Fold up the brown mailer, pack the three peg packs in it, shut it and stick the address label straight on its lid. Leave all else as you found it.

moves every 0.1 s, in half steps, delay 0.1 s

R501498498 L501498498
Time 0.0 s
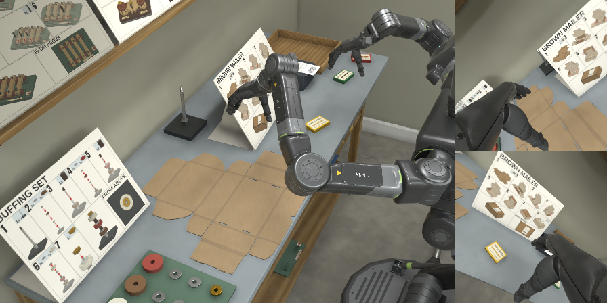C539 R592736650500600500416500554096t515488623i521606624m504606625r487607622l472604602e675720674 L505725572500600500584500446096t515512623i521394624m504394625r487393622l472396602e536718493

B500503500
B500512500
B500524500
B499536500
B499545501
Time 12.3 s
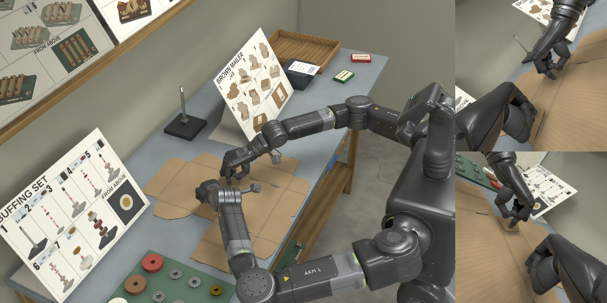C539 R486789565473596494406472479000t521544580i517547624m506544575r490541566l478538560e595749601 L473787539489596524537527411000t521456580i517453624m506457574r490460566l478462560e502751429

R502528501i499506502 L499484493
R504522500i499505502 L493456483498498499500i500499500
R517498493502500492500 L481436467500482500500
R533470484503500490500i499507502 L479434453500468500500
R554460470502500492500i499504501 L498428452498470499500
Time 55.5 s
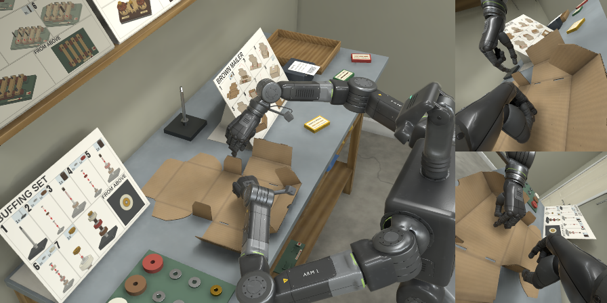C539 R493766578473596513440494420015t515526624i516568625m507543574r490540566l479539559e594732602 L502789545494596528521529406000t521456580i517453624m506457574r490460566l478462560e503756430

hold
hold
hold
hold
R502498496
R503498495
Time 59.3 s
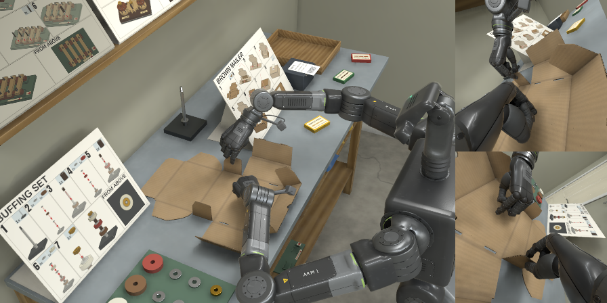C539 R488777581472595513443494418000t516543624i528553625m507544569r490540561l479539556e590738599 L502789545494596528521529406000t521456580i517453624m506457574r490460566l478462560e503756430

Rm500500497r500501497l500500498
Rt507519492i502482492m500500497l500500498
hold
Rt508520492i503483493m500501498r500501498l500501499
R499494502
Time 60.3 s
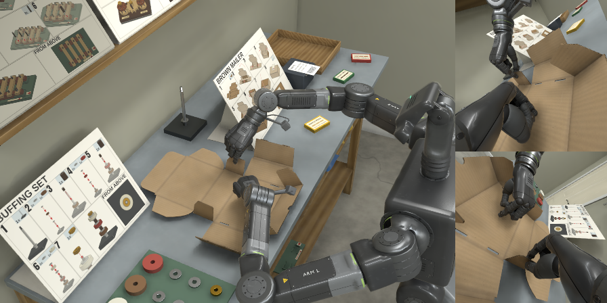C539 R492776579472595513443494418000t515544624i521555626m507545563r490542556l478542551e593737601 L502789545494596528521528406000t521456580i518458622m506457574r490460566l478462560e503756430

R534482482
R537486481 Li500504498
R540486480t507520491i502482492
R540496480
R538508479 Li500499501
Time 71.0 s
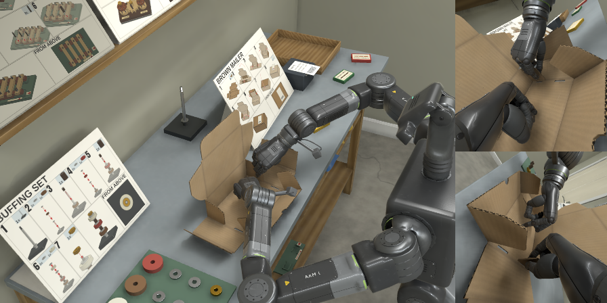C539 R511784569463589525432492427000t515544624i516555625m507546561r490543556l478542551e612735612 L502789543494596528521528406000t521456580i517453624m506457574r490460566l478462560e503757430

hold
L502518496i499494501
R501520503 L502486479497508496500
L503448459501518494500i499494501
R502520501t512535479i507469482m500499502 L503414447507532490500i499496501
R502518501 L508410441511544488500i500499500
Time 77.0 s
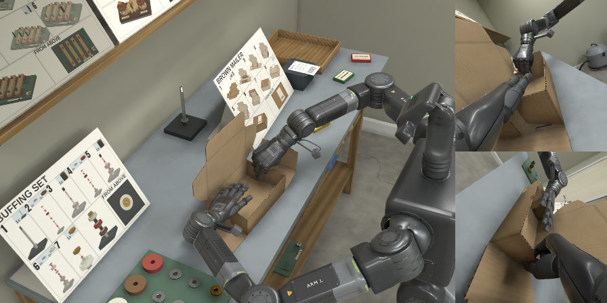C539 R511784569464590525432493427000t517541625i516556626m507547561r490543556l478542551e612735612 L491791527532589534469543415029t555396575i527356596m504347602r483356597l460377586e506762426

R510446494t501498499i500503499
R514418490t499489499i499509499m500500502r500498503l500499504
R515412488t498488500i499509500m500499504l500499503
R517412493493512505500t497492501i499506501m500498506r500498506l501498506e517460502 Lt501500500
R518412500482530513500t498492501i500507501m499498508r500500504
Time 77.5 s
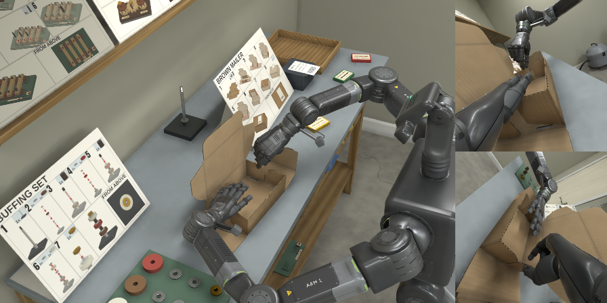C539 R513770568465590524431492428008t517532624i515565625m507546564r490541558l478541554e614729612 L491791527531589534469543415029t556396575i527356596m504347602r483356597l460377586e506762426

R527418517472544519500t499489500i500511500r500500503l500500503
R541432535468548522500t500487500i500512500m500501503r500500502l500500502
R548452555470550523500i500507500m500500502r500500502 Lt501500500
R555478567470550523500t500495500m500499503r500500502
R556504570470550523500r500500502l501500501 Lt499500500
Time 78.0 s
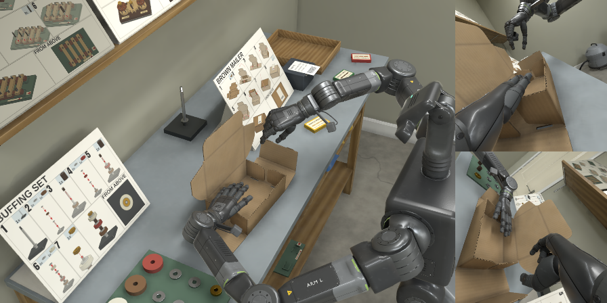C539 R521751574457589518414466461030t515517625i515579625m506545572r490541564l478539558e629726616 L491791527531589534469543415029t557396574i527356596m504347602r483356597l460377586e506761426

R552528568470550523500 Lt498499500
R545548560470550523500r500499501 Lt497499500
R538564549470550523500 Lt496498500
R533572540470550523500 Lt499500500
R532572535470550523500e524544492 Lt503501500
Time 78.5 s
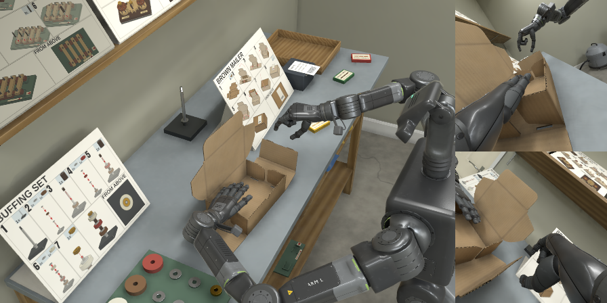C539 R534760591447583516418445514031t515515625i515579625m506543575r490540566l479539559e650738616 L491791527531589534469543415028t554395574i527356596m504347602r483356597l460377586e506761426

R523556525476540519500e513534496
R511526510e505518498 Lt503502500
Re498504499 Lt503502501
R499498497500500500500 Lt502501501
Lt501501500
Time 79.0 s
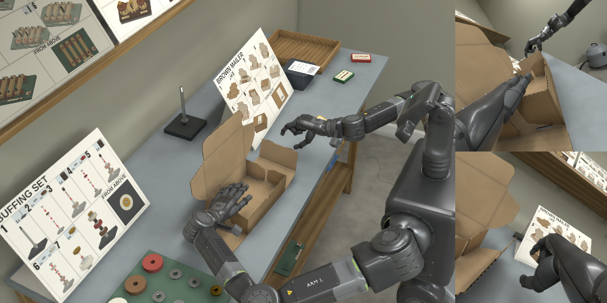C539 R538771597441579518433440543031t515515625i515579625m506543575r490540566l479539559e654745615 L491791527531589534469543415029t555396574i527356596m504347602r483356597l460377586e506761426

R501498498
hold
hold
Lt499500500
Lt500501500
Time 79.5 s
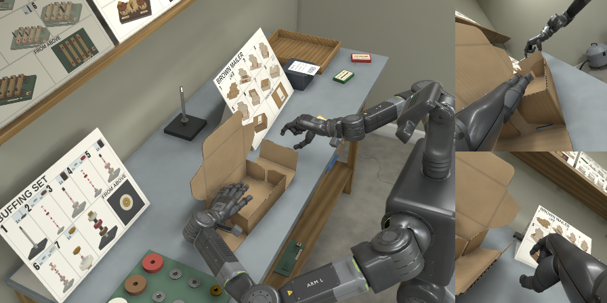C539 R538771597441579517433440543031t515515625i515579625m506543575r490540566l479539559e654745615 L491791527531589534469543415029t555396574i527356596m504347602r483356597l460377586e506761426

Lt502501500
R500504496 Lt501500500
R491536486 Lt502500500
R483568476
R475564462
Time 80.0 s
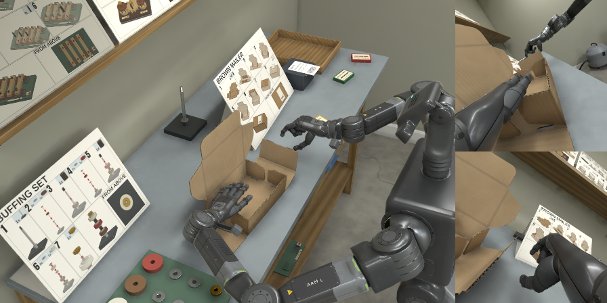C539 R538774596441579517433440543031t515515625i515579625m506543575r490540566l479539559e652747615 L491791527531589534469543415029t555396574i527356596m504347602r483356597l460377586e506761426

R471540456e445538496
R472522458e447526497
R480512469
R489506483
R496504491t500498500
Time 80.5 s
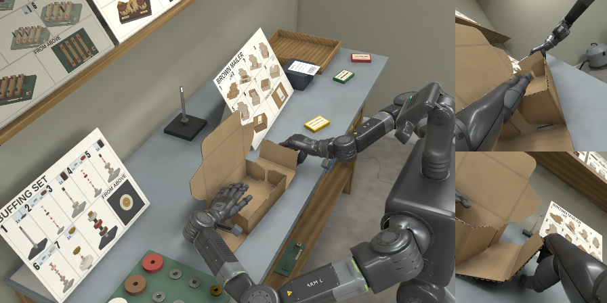C539 R531785587441579518433440543029t515517624i515579625m506543575r490540566l479539559e641756614 L491791527531589534469543415029t555396574i527356596m504347602r483356597l460377586e506762426

R493502487
R486498479t501495500
R488490480
R495482488t501495500 Lt501501501
R498472495t500498500
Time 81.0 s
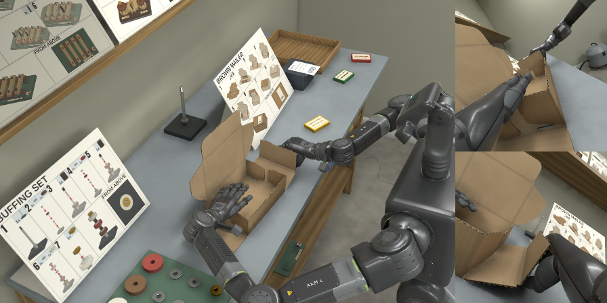C539 R529784583441579517433440543031t515515624i515579625m506543575r490540566l479539559e636758613 L491791527531589534469543415029t555396574i527356596m504347602r483356597l460377586e506762426

R497464494t500501500
R493460487504496497500 Lt501500500
R490462481508490497500
R485462476511476497500e496468507
R484468471512460495500e511460510 Lt501500500
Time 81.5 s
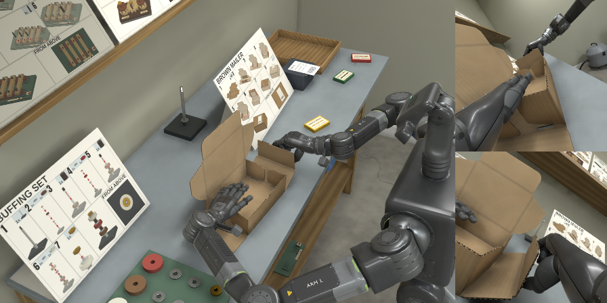C539 R527776581441579518431440540032t515514624i515579625m506543575r490540566l479539559e633755614 L491791527531589534469543415029t556396575i527356596m504347602r483356597l460377586e506762426

R483476468513446496500e522458509
R482486466513438498500t500503500i500498500
R484492462508432502500t501508499i501492499m500500499r500500499 Lt498499500
R486496461503434504500t501518497i502482497m500500497r500500497l500500498 Lt497499500
R490498468498440504500t503529493i504471492 Lt497499500
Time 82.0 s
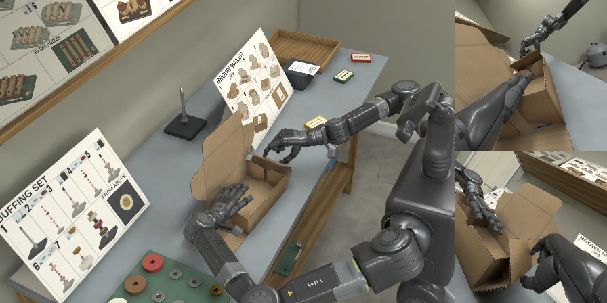C539 R522771572440580497420440496028t514517624i515577625m506543574r490540566l479539559e637745616 L491791527531589534469543415030t557397574i527356596m504347602r483356597l460377586e506762426

R492498473496446503500t503527493i503474492m500500497r500500497l501500497 Lt499500500
R491500477499448502500t502516496i501487496m500500497r500500497 Lt502501500
R492506480500444500500t501502501i500498501m500500497r500500497l501501498e435396486 Lt503501500
R495512484501438498500t501497502i500502502l500500498
R497514485500436496500t500493503i499507503m500500501r500500501l501500500
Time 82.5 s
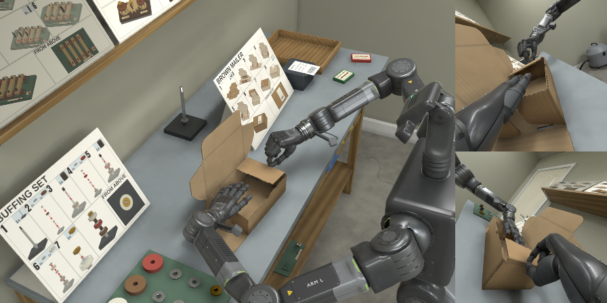C539 R519771565446578467434437458000t516541620i517553620m506543569r490540561l479540556e629723615 L491791527531589534469543415029t555396574i527356596m504347602r483356597l460377586e506762426

R497514485503446495500t500486504i498511503m500499503r500501504l501499502
R498518487509468491500t500483505i498512503m500499504r500500504l500499503e449498485
R498520487514484487500t500480505i498510502m500500502r500501503e473498491
R498524487515492485500t501478505i499506501m500500502r500500502l500500502e475500492
R496514491515496488500t501500501i500500501m500501502l500500502e484490492
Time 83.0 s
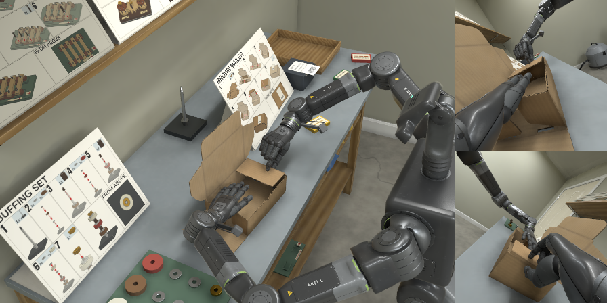C539 R520773563466582454452443434012t515529624i515569625m506543572r490540564l479539558e614716611 L491791527531589534469543415029t556396574i527356596m504347602r483356597l460377586e506762426

R500520496517498489500t501512499i501492499m500501500r499500500l500501501e487484491
R503526499514500490500t501514498m500501498r500500498l500501499e486494493
R504522502505500496500t500509498i501492498l500501498
R505514503497500501500i501493499
R504510502500500500500t500503499i501493498m500500499r500500499l500500499
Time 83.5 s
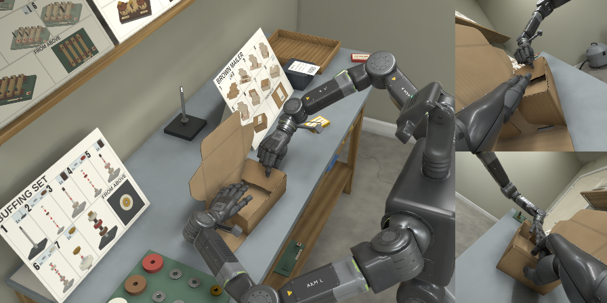C539 R519777562474589463449455427006t516534623i515567625m506544572r490540564l479540558e611714609 L491791526531589534469543415029t556396574i527356596m504347602r483356597l460377586e506761426

R503506499506500497500t500503500i501491498r500501499l500500499
R503504499507500495500t500503499i501489497m500500498r499501498
R503504499507502495500t500504499i501489497e497490496
R503504499508502493500t501506499i502487497l501500499e497494496
R502504501507500495500t501506498i502486496m500500499r500500499 Lt500501501
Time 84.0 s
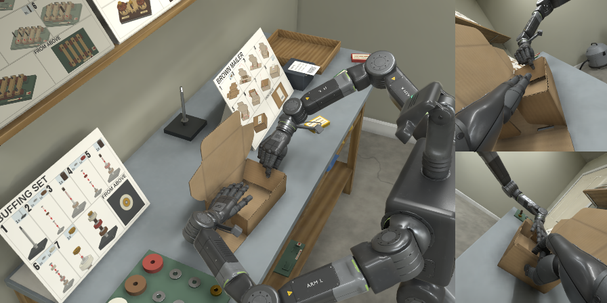C539 R520778563476591466448458426003t515537623i515566625m506544570r490541562l478540557e611713608 L491791526531589534469543415029t556396574i527356596m504347602r483356597l460377586e506761426

Rt501507498i502485496
R504506502503500499500t501508497i502484496m500500499l500500499
Rt501509496i503484495r500500499 Lt501500500
Rt501510496i503482494m500500499
R504510502t501511496i503481494 Lt502500500
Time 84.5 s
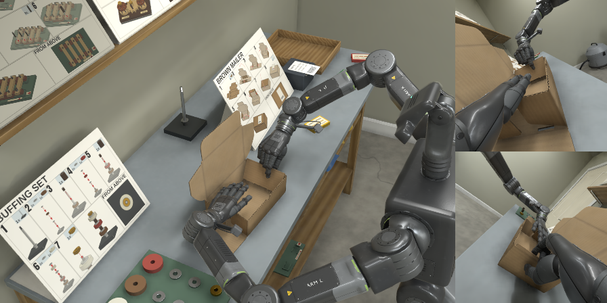C539 R520778563478592469447462424001t516538622i515565625m507544568r490541561l479540555e610712608 L491791527531589534469543415029t554396575i527356596m504347602r483356597l460377586e506761426

R503526499498500499500t501512496i503481494m500500499r500501499l500501499 L504508497t501501500
R500536496501500498500t501513495i503480493 L503506499
R497536492513500489500t502515494m500500499 Lt498499499
R497536489526500480500t501516494i503480493r500500499l501500499e462470473 Lt499499499
R496536487530500477500t502516494i504479493e457464466
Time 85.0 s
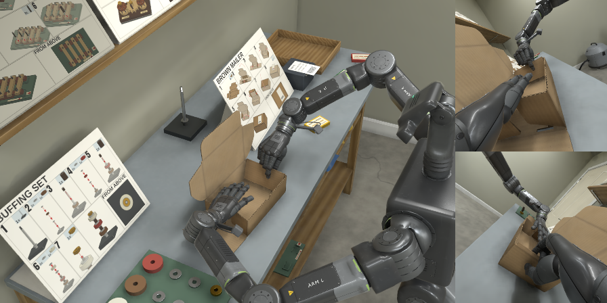C539 R519779563479593471446464423000t516539622i515564624m507545566r490542560l478541554e608711607 L491791527531589534469543415030t557397575i527356596m504347602r483356597l460377586e506762426

R497536489525500479500t502517493e460472468 Lt499500500
R498536490515500485500t502518493i503481493m500500501r500501499e472492481 Lt501501500
Rt502519492i502482493m500500501l500500499 Lt501501500
Rt502520491i502482492
Lt503501500
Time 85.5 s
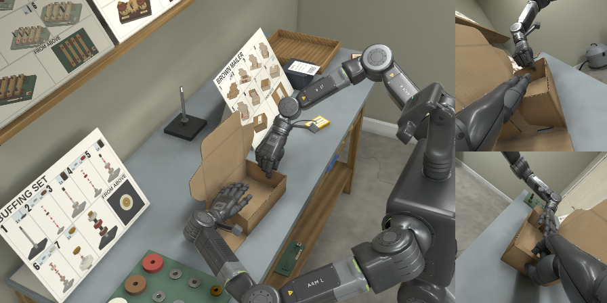C539 R519779563490599488443485419000t517540622i517558623m507545564r490542559l479541553e603702601 L491791527531589534469543415029t553396574i527356596m504347602r483356597l460377586e506762426

R501530494496498498500t502522490i503480491m500500501r500500499 L500506496t504501500
R503518495487498504500e514542525 Lt504502500
R505508498478498511500t502524489i503479490l500501499e532564542 Lt503501500
R505510498474500516500t502524488i502477488
R505514498476500515500 Lt501500501
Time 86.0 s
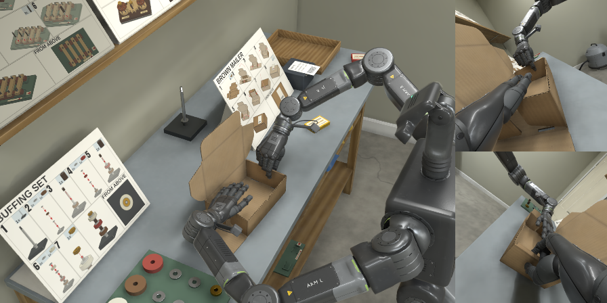C539 R519779563484596479445473421000t517541621i517558623m507545565r490542558l478541552e607708605 L491791526531589534469543415030t557397574i527356596m504347602r483356597l460377586e506762426

R501524494t503525487i504474486m500500499r500501499 Lt499499501
R498532490498500499500 Lt501501501
R496534487512500490500t503526487m500500498l500500499 Lt500500501
R496534487517500484500
R498534487514498487500
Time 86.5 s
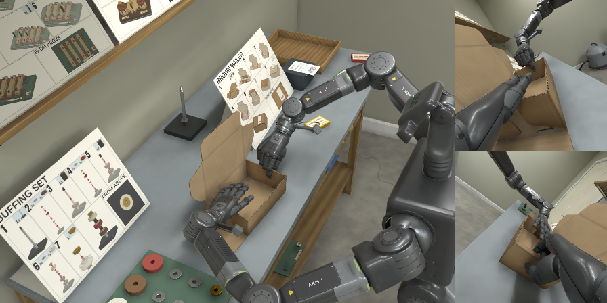C539 R519780563481595476445470422000t517542621i517559623m507546563r490543557l478542551e609714608 L491791527531589534469543415030t558397575i527356596m504347602r483356597l460377586e506762426

Lt501500499
Lt499499499
hold
R499536488t502522490i504477489r499500499
R499538488499500497500t501517493i502483492 Lt499500500
R499540488496500498500t500513495i502487495
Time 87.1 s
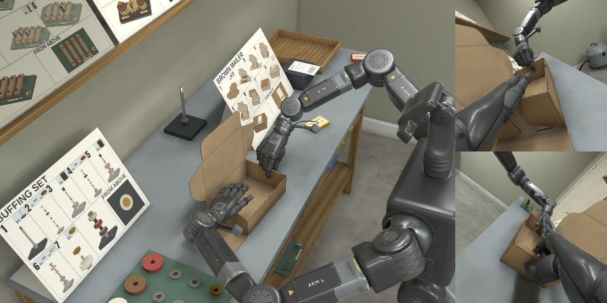C539 R519780563484597480445474421000t517541621i516558623m507546561r490543556l478542551e607710606 L491791527531589534469543415029t556396574i527356596m504347602r483356597l460377586e506762426

R498542490t500510497i502490497
Rt500508498i502492498
Rt500507498i501493498 Lt501500500
Rt500508498i501495498
R500536491t500508498i500496498 Lt501500500
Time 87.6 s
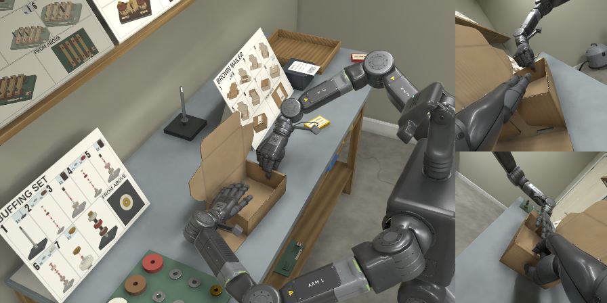C539 R519780562483596479445473421000t516538622i517558623m507546561r489543556l478542551e607711606 L491791526531589534469543415029t555396574i527356596m504347602r483356597l460377586e506762426

Rt500507498 Lt501500500
Ri500497499 Lt501501500
Lt502501500
Rt500507498 Lt501501500
hold
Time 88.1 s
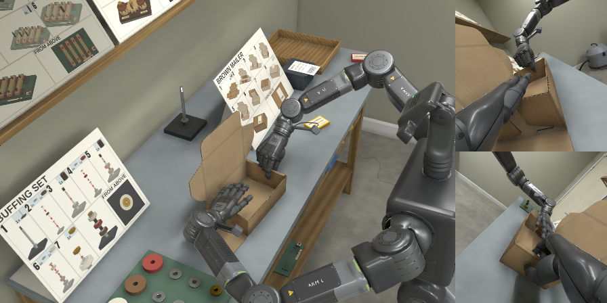C539 R519780562483596479445473421000t516537622i517558623m507546561r489543556l478542551e607711606 L491791526531589534469543415029t556396574i527356596m504347602r483356597l460377586e506762426

hold
R504516497t500505499i500498500 Lt500500501
R508498502t500501500i500499500m500500501 Lt501500500
R506496501t500499500i500500499
R504494497t500498500i500500499 Lt501500500
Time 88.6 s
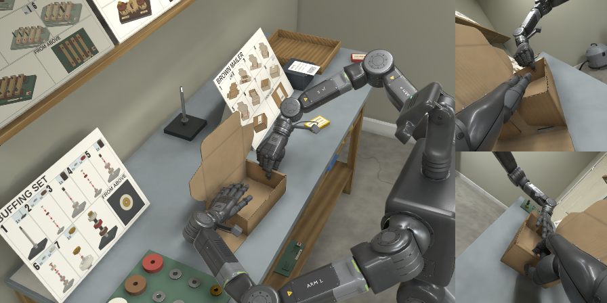C539 R519780562485597479445474421001t516537622i516560624m507546562r489543556l478542551e607711606 L491791526531589534469543415029t555396574i527356596m504347602r483356597l460377586e506762426

R503480499t500497500i500501500m500500499
R504462500
R504454502t500497500i500501500m500500501r500500501l500500501 Lt502501501
R503456499500502500500t499498502i499507502m499497513r501497510l501497509 Lt501501500
R499456497500510500500t499500502 Lt501501500
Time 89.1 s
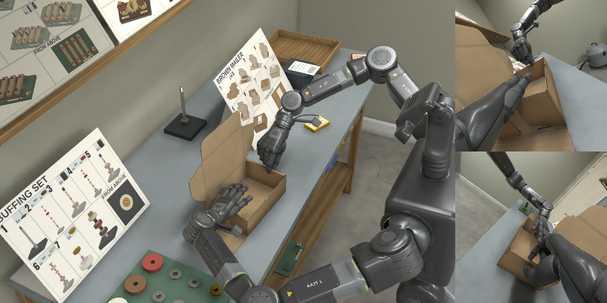C539 R520773563485597479444474421005t516533623i516562624m507546562r490543557l478541551e609707606 L491791526531589535469544415030t558397575i527356596m504347602r483356597l460377586e506762425

R499456493501520498500 Lt498499500
R496460487504532497500t500504500m500501503 Lt494497500
R492464476505542496500t500504499i500496499 Lt496498500
R485470468505546496500t502515495i502483496m500501498r500500498l500501498
R484478467504544497500t500502500i500495500m500500501r499500500l500501500 Lt499500500
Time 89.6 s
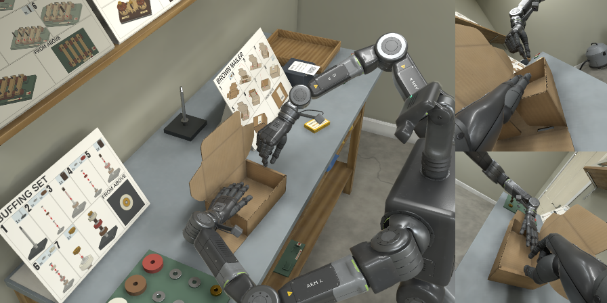C539 R518762559483597485425477438003t515537624i515566625m506544574r490540566l479539560e613694601 L491791526531589535469544416028t554395574i527356596m504347602r483356597l460377586e506762425

R491488479503528499500i500499501m500500501r500500501
Ri499501502 Lt502501500
R502498501500502500500i500497501 Lt504502500
Ri500495500
Rt501512497i502488496m500500499r500500499l501500499
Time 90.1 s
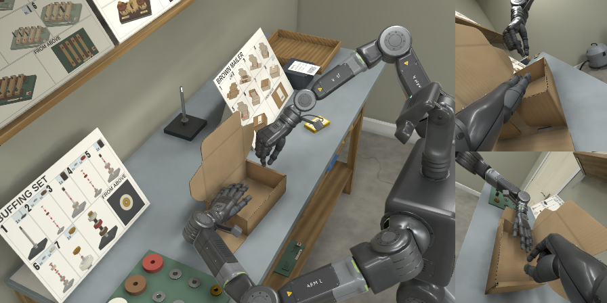C539 R516760556481598490415479452000t515538624i516559626m506544574r490540566l478540560e611682592 L491791526531589534469544415029t554396574i527356596m504347602r483356597l460377586e506762426

Rt500499500i500498499m501500500r499500500l501499500 Lt501500500
Rt500497501i500502501m500500501 Lt502501500
Rt500496501m500500501 Lt501500500
hold
Lt503501500
R501500494496508507500 Lt501500500
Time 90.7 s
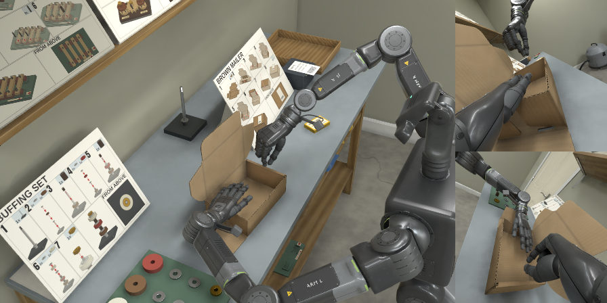C539 R516760556481598490415479451000t515538624i516557626m506544575r490540566l479539560e611682592 L491791526531589534469543415029t556396574i527356596m504347602r483356597l460377586e506762425

R500502487493520519500
R502504483492526525500
R502506483491528527500 Lt501500500
R499506481491528527500
R499506481491528527500
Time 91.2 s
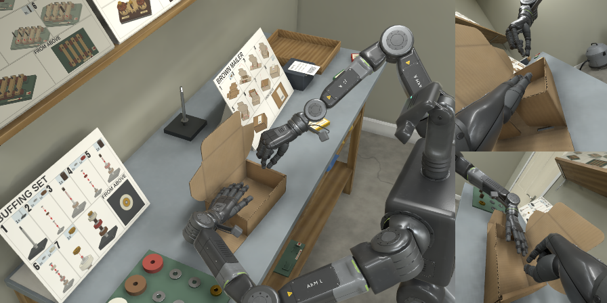C539 R515761553465593488413463468000t515538624i516557626m506544575r490540566l479539560e613684594 L491791526531589535469544415030t557397574i527356596m504347602r483356597l460377586e506762425

R500504487493520519500
R501500494495510509500 Lt499500500
R501498498 Lt498499500
Lt497499500
Lt497499500
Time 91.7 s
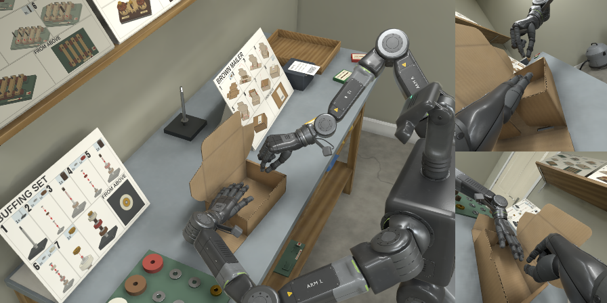C539 R514762550451586490415450483000t515538624i516557626m506544575r490540566l479539560e611687596 L491791526531589535469544416030t558397574i527356596m504347602r483356597l460377586e506762425

hold
Lt500501500
R502496501 Lt499500500
Lt501500500
R502498501 Lt503501500
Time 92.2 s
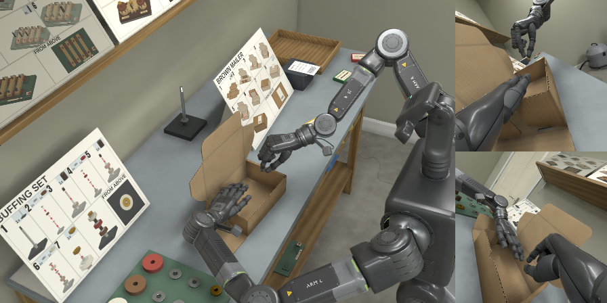C539 R514762550451587490415450483000t515538624i516557626m506544575r490540566l479539560e611687596 L491791526531589534469543415029t553396574i527356596m504347602r483356597l460377586e506762426

Lt502501500
Lt501500500
Re503510508 Lt502501500
Re509526523 Lt501500500
Re512542533
Re513550536
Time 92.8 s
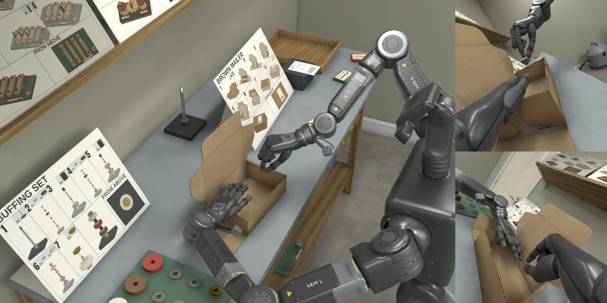C539 R514762550451587490415450483000t515538624i516557626m506544575r490540566l479539560e612690598 L491791526531589534469543415029t555396574i527356596m504347602r483356597l460377586e506762426

Re513556536 Lt501501500
Re512556533
Re511558531
Re508562527 Lt502501500
Re508570527 Lt504501501
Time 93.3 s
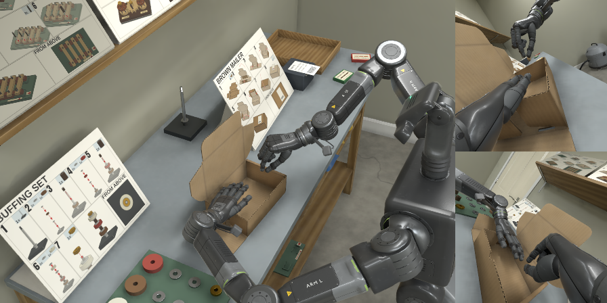C539 R514762550451587490415450483000t515538624i516557626m506544575r490540566l479539560e615703607 L491791527531589534469543415029t554396574i527356596m504347602r483356597l460377586e506762426

Re507570522
Re506572519
Re507574517 Lt499500500
Re503574511 Lt499499500
R501498498e503574508
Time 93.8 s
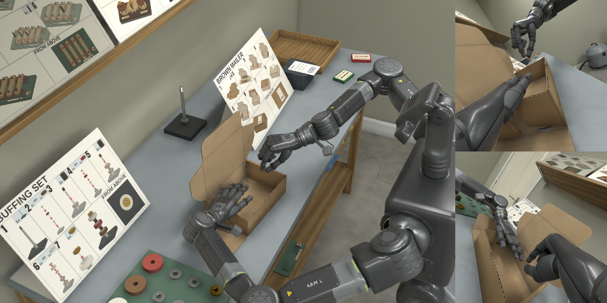C539 R515762550451587490415450483000t515538624i516557626m506544575r490540566l479539560e617722612 L491791526531589534469543415030t556397575i527356596m504347602r483356597l460377586e506762426

Re501578503 Lt500499499
Re500582500
Re498574495
Lt501501500
Lt501501501
